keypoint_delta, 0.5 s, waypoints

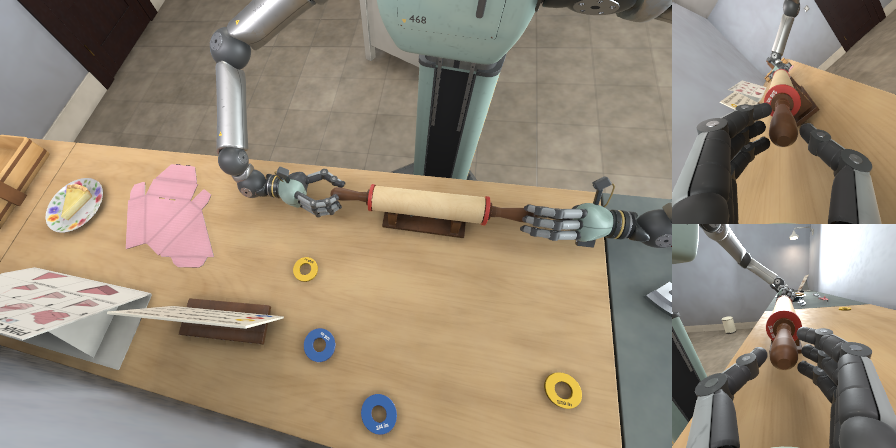R -126 726 435, 97 1 -23, -23 -1 -97, 40, tips 0 -29 145, 23 24 146, 0 28 147, -23 23 146. L 302 727 336, -97 4 23, 18 74 65, 39, tips 0 28 144, 23 -23 146, 0 -29 146, -23 -23 146. Base. Camera 806, -15 89 43, 99 17 0

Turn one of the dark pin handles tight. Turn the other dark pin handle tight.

R500499501490550464507452533t500500500i500503500m500500500r500504501 L500500500500442513499559487t500501500i500496501m500502501r500497500 B500500500
